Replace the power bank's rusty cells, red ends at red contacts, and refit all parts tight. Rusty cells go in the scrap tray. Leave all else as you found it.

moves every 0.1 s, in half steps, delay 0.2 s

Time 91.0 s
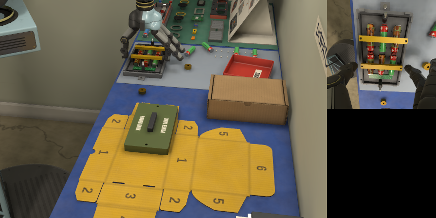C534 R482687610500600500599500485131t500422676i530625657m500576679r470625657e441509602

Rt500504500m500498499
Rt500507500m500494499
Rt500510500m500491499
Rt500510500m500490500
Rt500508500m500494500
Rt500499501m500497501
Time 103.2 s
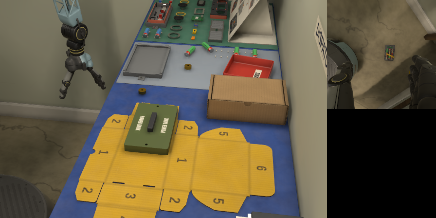C534 R406764676500600500583500555152t500407676i530591678m500591678r470591678e387583650

hold
hold
hold
R500506500
R500516500e500516500
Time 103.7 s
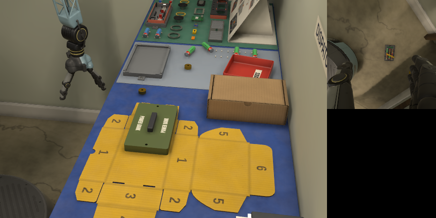C534 R406764676500600500583500555152t500407676i530591678m500591678r470591678e387583650

R500524500e498524500
R500522498e498522500
Re500508500
hold
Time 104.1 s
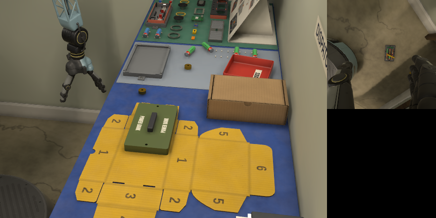C534 R406768676500600500583500556152t500407676i530591678m500591678r470591678e387587650

hold
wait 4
R500502500
hold
hold
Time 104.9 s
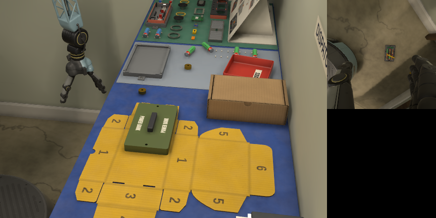C534 R406768676500600500583500556152t500407676i530591678m500591678r470591678e387587650

hold
R504524500
R506552498
R510586498500498500500
R514602497
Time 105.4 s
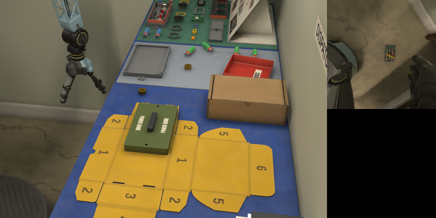C534 R406771676500600500583500556152t500407676i530591678m500591678r470591678e388592651

R516614497
R520618495
R528614495502498500500
R544608492
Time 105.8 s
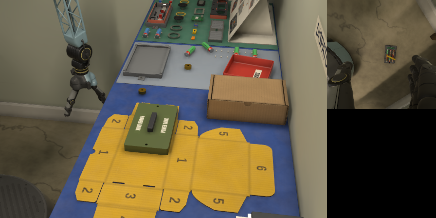C534 R409792675500600499583501556152t500407676i530591678m500591678r470591678e394612654

R563596487
R577586485
R589574482
R589562484
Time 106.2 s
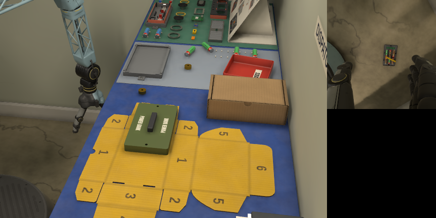C534 R418813673500600499582501557152t500407676i530591678m500591678r470591678e403633651

R573546487
R552532492
R526518495
hold
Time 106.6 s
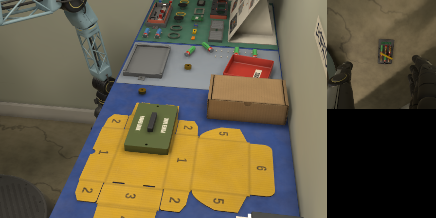C534 R434825670499600500582501557152t500407676i530591678m500591678r470591678e411646644

hold
hold
hold
hold
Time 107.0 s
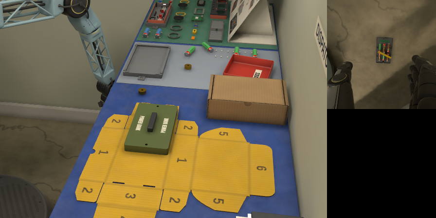C534 R436826670500600500582500557152t500407676i530591678m500591678r470591678e412647643

R500504500e496506504
R500514500e496514504
R500528500e498528502
R500538500e500538500
R500546498e500548500
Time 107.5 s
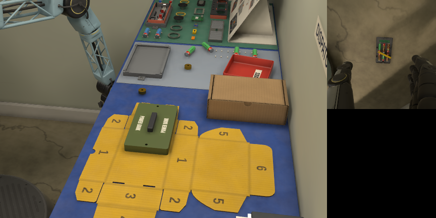C534 R436828670500600500582500557152t500407676i530591678m500591678r470591678e411649643

R500556498e500556500
R500558500e500558498
R500548502e500550500
R500544502e500546500
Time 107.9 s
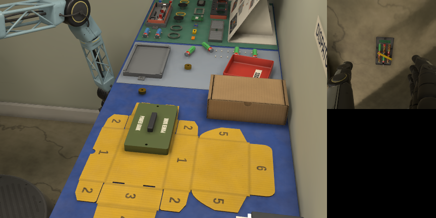C534 R436838669500600500582500557152t500407676i530591678m500591678r470591678e411660643

R500542500e500542500
R500542498e500542500
R500538500e500538500
R500538500e500540500
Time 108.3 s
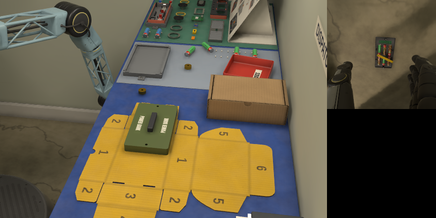C534 R436848670500600500582500557152t500407676i530591678m500591678r470591678e411669643

R500536500e500536502
R500540500e500540500
R500540500e500540502
R500544500e500544500
